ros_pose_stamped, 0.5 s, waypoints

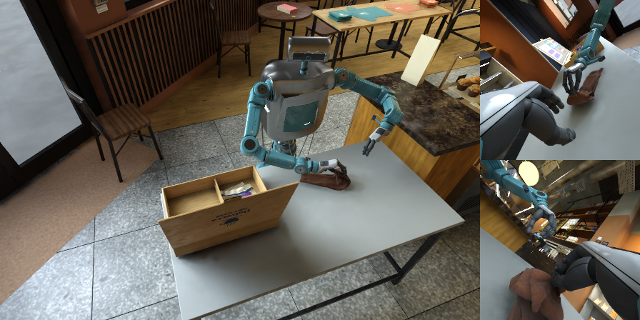R 551 48 69, 38 70 -61, 28 53 80, 0, tips 14 40 125, 23 52 126, 4 52 126. L 507 208 132, 14 -27 -95, -45 84 -31, 45, tips 15 -17 124, 21 -77 125, 4 -77 125. Base. Camera 1339 -750 1162, -68 21 -70, 31 95 -2
right_pose: {position: {x: 0.5507, y: 0.0483, z: 0.0694}, orientation: {x: 0.217, y: 0.869, z: 0.431, w: 0.109}}
right_gripper: {position: 0.0000}
right_thumb: {thumb_x: 0.0145, thumb_y: 0.0399, thumb_z: 0.1254}
right_index: {index_x: 0.0231, index_y: 0.0518, index_z: 0.1258}
right_middle: {middle_x: 0.0041, middle_y: 0.0523, middle_z: 0.1262}
left_pose: {position: {x: 0.5071, y: 0.2085, z: 0.1322}, orientation: {x: -0.239, y: 0.958, z: -0.152, w: 0.037}}
left_gripper: {position: 0.0449}
left_thumb: {thumb_x: 0.0154, thumb_y: -0.0169, thumb_z: 0.1244}
left_index: {index_x: 0.0211, index_y: -0.0771, index_z: 0.1252}
left_middle: {middle_x: 0.0041, middle_y: -0.0767, middle_z: 0.1253}
base: {forward: 0.0000, left: 0.0000, turn_left: 0.000}

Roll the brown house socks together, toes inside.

right_pose: {position: {x: 0.5425, y: 0.0287, z: 0.0679}, orientation: {x: 0.217, y: 0.869, z: 0.431, w: 0.108}}
right_thumb: {thumb_x: 0.0170, thumb_y: 0.0627, thumb_z: 0.1166}
right_index: {index_x: 0.0201, index_y: 0.0384, index_z: 0.1199}
right_middle: {middle_x: 0.0046, middle_y: 0.0443, middle_z: 0.1221}
left_pose: {position: {x: 0.5073, y: 0.2082, z: 0.1326}, orientation: {x: -0.236, y: 0.960, z: -0.148, w: 0.037}}
left_gripper: {position: 0.0459}
left_thumb: {thumb_x: 0.0152, thumb_y: -0.0162, thumb_z: 0.1244}
left_index: {index_x: 0.0212, index_y: -0.0774, index_z: 0.1254}
left_middle: {middle_x: 0.0039, middle_y: -0.0766, middle_z: 0.1250}
base: {forward: 0.0001, left: 0.0004, turn_left: 0.000}
